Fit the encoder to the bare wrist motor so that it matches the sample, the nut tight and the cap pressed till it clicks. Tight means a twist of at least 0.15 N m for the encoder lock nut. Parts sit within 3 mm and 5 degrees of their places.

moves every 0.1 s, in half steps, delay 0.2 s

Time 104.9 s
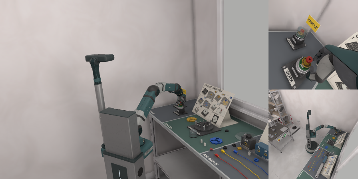C515 R592698789493600507572500569012t517528606i517566608m507543574e523630694

R502500502495490495500
R500500500
hold
hold
R509500506
R513498515
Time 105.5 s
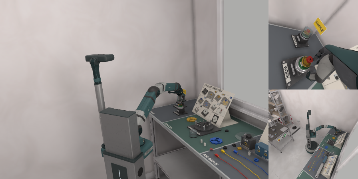C515 R593698789500600500562501578012t517528606i517566608m507543574e523632696

R481500539500494500500
R443500555500488500500
R438500531
R460502497t508504498
R516502446500506500500t503502499
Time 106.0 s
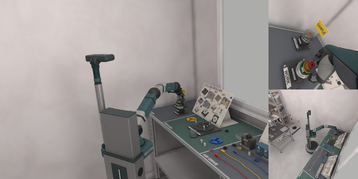C515 R590697794499600499560501580015t509525608i517566608m507543574e523636699

R555496428500512500500
R558500470500510500500
R540502513t499500500i501493498
R491500551500494500500t499500500i500498499
R447502562500488500500
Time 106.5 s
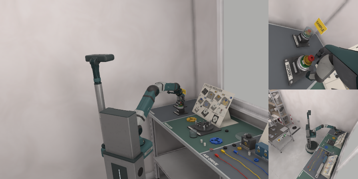C515 R593698788500600500563500578012t518528606i517567608m507543574e523631695

R440498530500490500500t502501500
R460500497t508505498
R513504450500506500500t503502499
R554496430502514500500t501500499
R558500470t499500500
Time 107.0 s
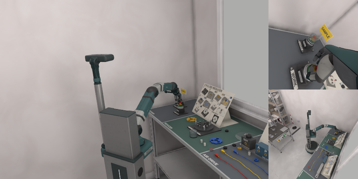C515 R585698797500600500558500581012t516527607i517566608m507543574e520633698

R538502513i501494498
R490502553500494500500
R447502564500488500500
R440498530500490498500
R460500495t508506498i500500501
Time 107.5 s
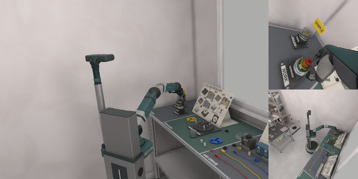C515 R594698791500600500563500578011t517528606i517566607m507543574e524636698

R514502448500506500500t503502499
R554496430500514500500t501500499
R558500470t499500500
R540502513i500494497
R490500553500494500500i500499499
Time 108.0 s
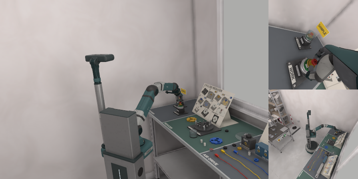C515 R590698789500600500561499579014t518528606i517571610m507543574e521630695

R447502562500488500500
R440498530
R457500499t508504497
R513504450500506500500t503502498
R555496428500512500500t501500500
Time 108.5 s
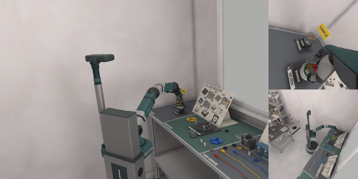C515 R586697796500600500558500581013t515527608i518566608m507543574e521635699

R558500470
R540502513i500494498
R490502553500494500500
R447502562500488500500
R440498530
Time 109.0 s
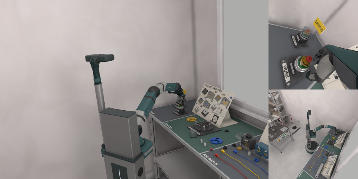C515 R594698790500600500562500578012t518528607i517566608m507543574e524634697

R460500495t506506497
R514502448500506500500t501503499
R552496430500512500500t500501500
R558500470500510502500
R540502513
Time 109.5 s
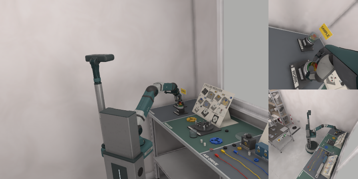C515 R586698792500600500559500581012t518528606i517566608m507543574e520630696

R490500553500494500500
R445502564500488500500
R438498529502490498500
R457500499t508504497
R516502448498506500500
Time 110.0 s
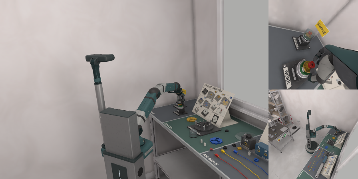C515 R592698794499600499561501579013t511526608i517566607m507543574e523636699

R557496429500512502500
R558500470500510502500
R538502515t500500501
R490502553500494500500
R447502562500488500500
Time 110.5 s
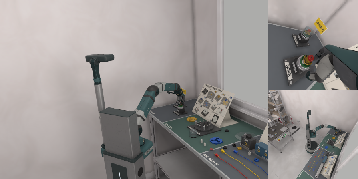C515 R593698788500600500563500578012t518528606i517567608m507543574e523631695

R440498530500490498500
R460500495t507506497
R514502448500506500500t502502498
R551496429502514500500t500500499
R547500465t499500500i500499500
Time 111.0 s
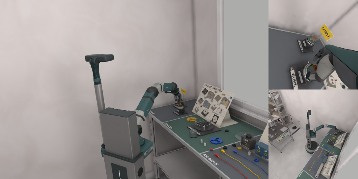C515 R585699796500600499558500582012t517528607i517566607m507543574e520633698

R527502498
R511500515
hold
hold
R498500500
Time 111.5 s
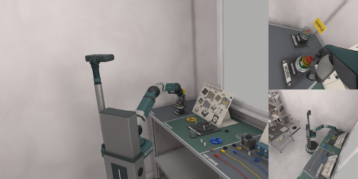C515 R593698789500600500563500578011t517529606i517566608m507543574e523632696

hold
hold
R498500502
hold
hold
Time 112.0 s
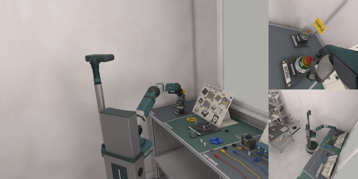C515 R593698789500600500563500578011t517529606i517566608m507543574e523632696

hold
R511498505
R513498513
R482498537500494500500
R445498555500488500500
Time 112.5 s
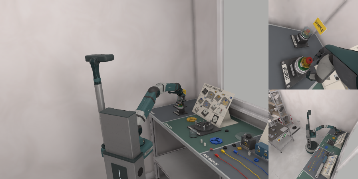C515 R594698790500600500563500578011t517529606i517566608m507543574e524633696

R440498532500490500500t503500500
R462500498t508503498
R518502447500506500500
R555496428502514500500
R556500469
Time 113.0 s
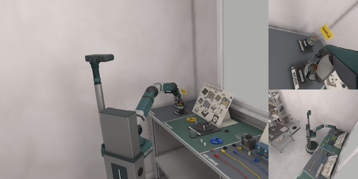C515 R585698795500600500558500581012t517528606i517566608m507543574e520633698

R538502515
R492502554500494500500
R449502562500488500500
R440498530500490500500
R458500497t508505498
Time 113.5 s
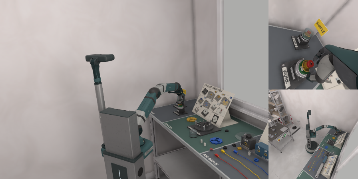C515 R593698793500600500562500579013t515526607i517566608m507543574e524636698

R513502450500506500500
R554496430502512500500t500501500
R558500470500510500500
R538502513
R490500553500494500500
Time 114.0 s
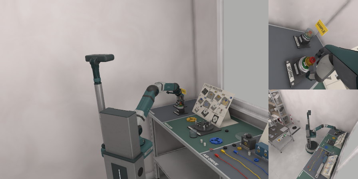C515 R592698788500600500562500578012t518529606i517568608m507543574e521630695

R447502562500488500500
R440498530500490500500
R457502499
R513504450500506500500t503502499
R555496428502512500500
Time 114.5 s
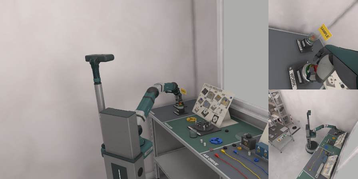C515 R586698796500600500558500581013t515527608i517566608m507543574e521635699

R558498470500510500500
R540502513
R490502553500494500500
R447502562500488500500
R440498530500490500500t502501499
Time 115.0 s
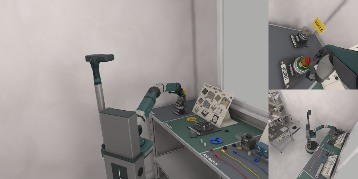C515 R594698790500600500563500578011t518528607i517566608m507543574e524634697

R460500497t507505497
R513502450500506500500t502502499
R552496430502512500500t500501500
R547500465500510500500
R527502498
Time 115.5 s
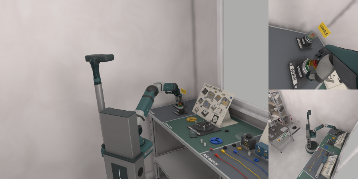C515 R588698791500600501560499580014t518528606i517571609m507543574e520630696

R510500512
R505502507
hold
hold
R507500506
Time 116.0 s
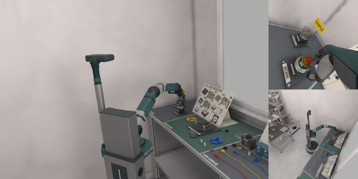C515 R593698789500600500563500578011t517529606i517566608m507543574e523632696

R507500516
R475500539500494500500
R439498554500488500500
R438498531500490500500
R468500497t505503498
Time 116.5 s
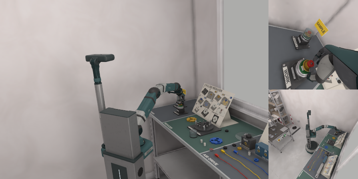C515 R591699793499600500561501579014t512526608i517566608m507543574e524635698

R521502451500506500500t501501499
R557496437500512500500
R556500471500510500500
R537500508
R486500546500494500500
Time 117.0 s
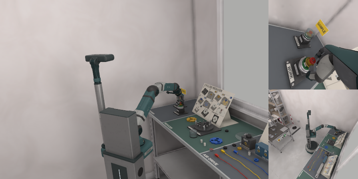C515 R592698789500600500562500578012t518529606i517568608m507543574e522630696

R444502559500488500500
R440498530500490500500
R465500500t506503498
R519502453500506500500t501501500
R557496435502514500500
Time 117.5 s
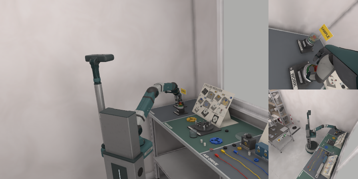C515 R585698797500600500558500582012t517528606i517566608m507543574e521634699

R556500469
R535502510
R485500548500494500500
R444500559500488500500
R440498530500490498500
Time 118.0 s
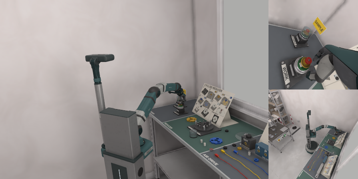C515 R594698791499600500563500578011t517528607i517566608m507543574e524634697

R466502498t505504498
R519502453500506500500t501501499
R555496436500512500500
R556500471500510502500
R535500510
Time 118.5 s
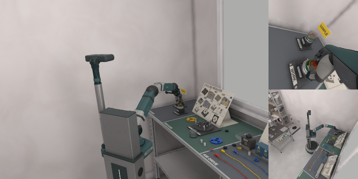C515 R588698791500600501560499580013t517529606i517570609m507543574e520631697

R486500546500494500500
R444502557500488500500
R440498530500490498500
R466500498t505503498
R519500453500506500500t501501499
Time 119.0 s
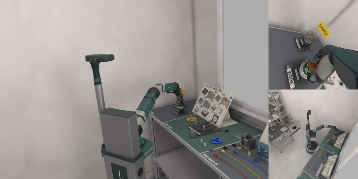C515 R587698796499600500559500581013t515527607i517566608m507543574e523635699

R555496436500514500500
R546500467
R525502497
R508500512500500500500
hold
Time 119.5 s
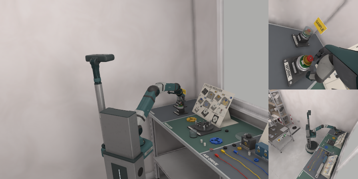C515 R592698788500600500563500578011t518528606i517566608m507543574e522631695

hold
hold
R497500503498490491500t500497501i500502500
R495500505495478485500
R492498507491466475500
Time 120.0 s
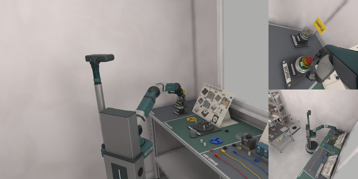C515 R593698789500600500562500578011t518528606i517566608m507543574e523633696

R492498507489458467500t500499500
R490500506488454462500
R490500506488454461500
R490500508488456462500
R490498508487460464500
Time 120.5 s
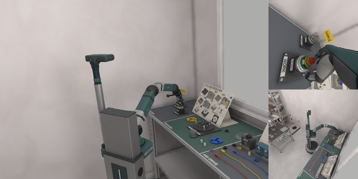C515 R592698791528596496530495595015t517526607i517568608m507543574e521630695

R493500505490470471500
R495500503494480480500
hold
R500500500498496498500
hold
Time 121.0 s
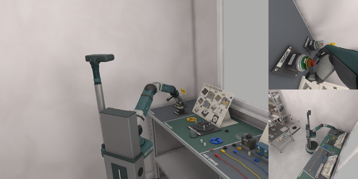C515 R591698793552585500501500600015t518526607i517568608m507543574e518627695

R500500500500500500500
Rt500505500i500495500
hold
Ri500495500
Ri500499500
Rt500501498i501496498
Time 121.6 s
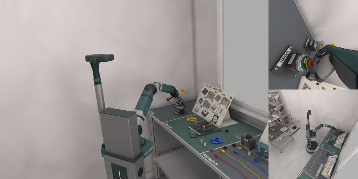C515 R591698793553585500501500600012t517528607i517565608m507543574e517626695

Rt501508495i502489494m500500498
Rt501515492i503483490m500500497
Rt502516492i504483490m500500497
Rt502517492i504482491m500500497
Rt502517492m500500497
Rm500500497
Rt502517491i504482490m500500497
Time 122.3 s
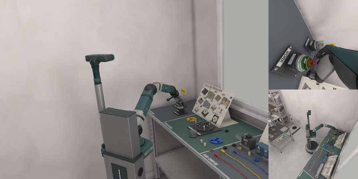C515 R591698793553585500501500600007t518531606i518562607m507543570e518627695

R500500498500502502500
R502500498500508510500i504482489m500500497
R502500498500516518500
R502500498502520521500
R502500498503522523500m500501498
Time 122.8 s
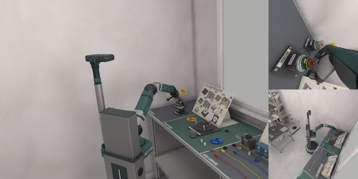C515 R591698793550586498503500600006t518531606i518562608m507543566e518627695

R502500498503524523500
R502500498505526524500
R500500498505526522500
R500500498505528522500
R501500496507528522500
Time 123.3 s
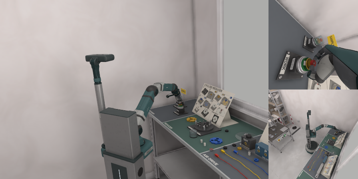C515 R591698792530595493524500597007t516531606i518561607m507544563e520631697

R501500496510530521500
R503500497510530521500
R503500497512532521500
R501500496512532519500
R503500497515532518500
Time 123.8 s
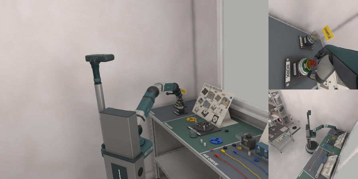C515 R590699792509599495548500588006t515532606i518561607m507544563e522633698

R503500495515532518500
R501500494516532518500
R501500494517532516500
R501500494515530514500t507517491i504483491
R503500495510518508500
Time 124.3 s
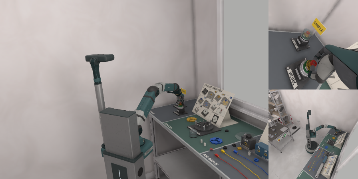C515 R589699793493599508571500570006t514532606i518561607m507544563e522632696

hold
hold
R498500500500500500500
R498500500500498500500t504513494i503487493
R498500500495488493500t501505498i501495498
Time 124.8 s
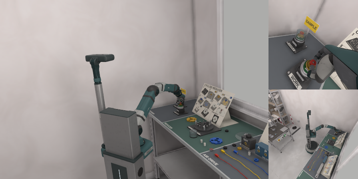C515 R590699792488598517580500560006t516532606i518561607m507544563e522630695

R498498502491476484500t500499500i500501500
R500498502488464473500t500496501i499502500
R500500502485454466500t500494501i499503500
R500500502482450461500t500494501i499504499m500499505
R500498500480450459500t501497499i500504499m500500506
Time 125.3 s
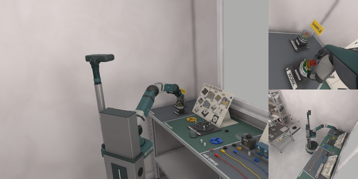C515 R590698792499600508567494574010t516529607i518565608m507544563e521630695

R502496500480450459500i500502500m500500506
R500498500480452459500t501501499m500500506
R498500502480454461500m500499505
R498500502482456461500
R500500500487466468500
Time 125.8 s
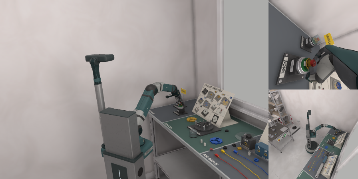C515 R591698792534594498524493597015t517526606i517568608m507544571e519628695

R500498500490478479500
R500498500496490491500
hold
R498500502500500500500m500501501
hold
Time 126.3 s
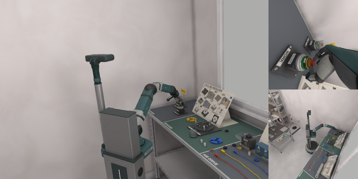C515 R591697792553585500501500600015t517526606i517568608m507543574e517626694

R500502500
hold
hold
R500500498
hold
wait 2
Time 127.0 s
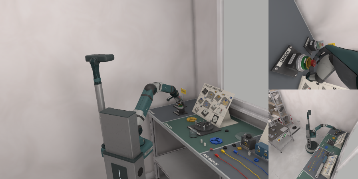C515 R591698792553585500501500600015t517526606i517568608m507544575e517626694

Rt500504500i500495500
hold
Ri501495500
Rt501502500i500501500
Ri500501500
Rt500500499i500496498
Rt500507497i502488495m500500497
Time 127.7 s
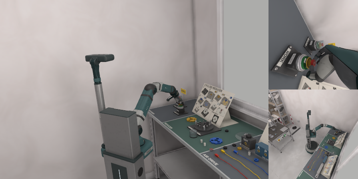C515 R591698792553585500501500600009t517530606i518565608m507544575e517626694

Rt501514493i503483491
Rt502516492i504483490m500500497
Rt502517492i503482491m500500497
Ri504482491m500500497
Rm500500497
R500500500499504504500i502482490m500500497
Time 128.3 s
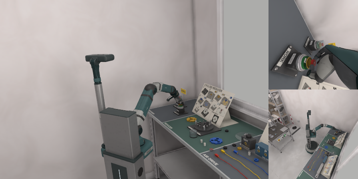C515 R592698792553585500501500600006t518532605i518563607m507544571e518627694

R500500500501512515500
R500500498502518521500m500500497
R500500498501522523500
R500500498503522523500m500500497
R502500498503524523500
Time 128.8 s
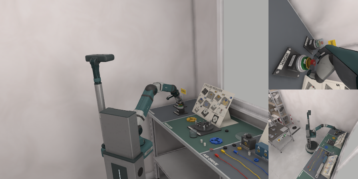C515 R591698792543590496511500599006t517532606i519562608m507544566e518628695

R502500498505526522500
R502500498505528522500t504517491m500501499
R500500498507528522500
R500500498508528520500
R500500498510530521500
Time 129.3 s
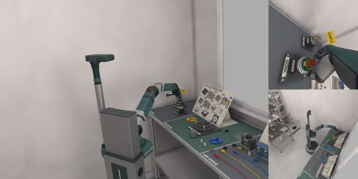C515 R591698792521597492534500594006t515532606i520562607m507545563e521632697

R500500498510532521500
R501500496512532519500
R501500496512532519500t507517490
R501500496515532518500
R503502497515532518500
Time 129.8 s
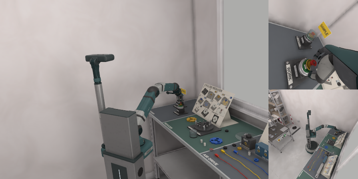C515 R590699792502600499558500581006t514532606i520562607m507545563e522633697

R503500495517532516500
R506500493517532516500
R507500489513524513500
R508500490507512506500t500514493i501485492
hold
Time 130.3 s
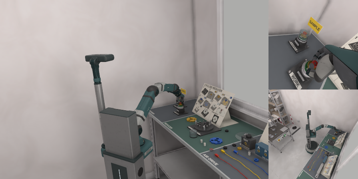C515 R588699793489599513577500564004t521534605i520560607m507545563e521631696

Rt499514492i501484491
hold
Rt499508497i500491496
Rt500501500i502498500
Rt500499500i502501500
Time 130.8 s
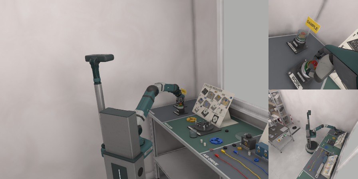C515 R589699793488598516580500560005t522533606i518561607m507545563e521630695

R503500495t499497499i501503499
R500498500t496491499i500509499m500499503
R497496503t495488499i498513499m500499507
R495486503t494488501i497510500m500498507
R498468500t496495500i497504500m500500507
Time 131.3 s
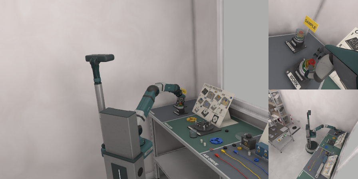C515 R590699791488598516581500559012t522528606i521566608m507545563e522630695

R500460480502504500500t498500500i497500500
R503468448506512501500m499500503
R506482415507518504500
R506496399507522504500m500500501
R505504393507522504500
